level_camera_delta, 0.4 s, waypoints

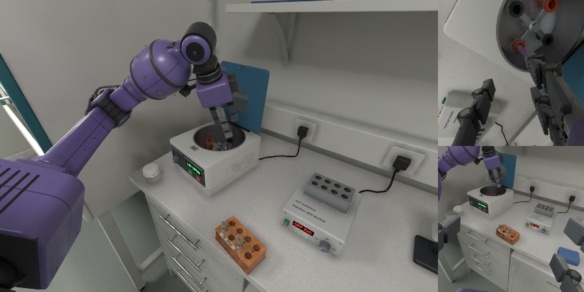R -29 158 -52, 21 27 94, 95 16 -25, 128. L 17 296 554, 25 94 24, -7 -23 97, 50. Camera 541, -1 56 83, 100 2 0

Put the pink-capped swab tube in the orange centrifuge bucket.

done
